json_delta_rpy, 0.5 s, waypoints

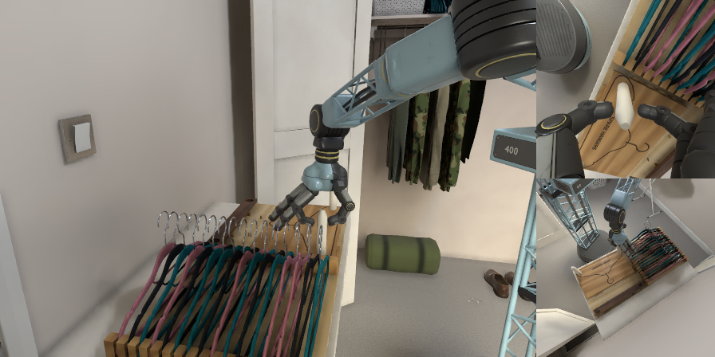R 582 -224 120, 5 -1 -100, 100 -7 5, 36, tips 0 -31 158, 30 124 157, 0 29 160, -30 125 156. Base. Camera 948 653 541, -23 -93 -30, -97 25 -1

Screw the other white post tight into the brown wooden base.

{"arm": {"position": {"x": -0.9, "y": 2.3, "z": -0.2}, "rotation": {"roll": -0.1, "pitch": 0.0, "yaw": 45.2}, "grip": 0.21, "thumb": {"thumb_x": 0.0, "thumb_y": 2.5, "thumb_z": 0.0}, "index": {"index_x": 0.0, "index_y": -0.3, "index_z": 0.7}, "middle": {"middle_x": 0.0, "middle_y": -2.5, "middle_z": 0.0}, "ring": {"ring_x": 0.0, "ring_y": 0.5, "ring_z": -0.5}}}
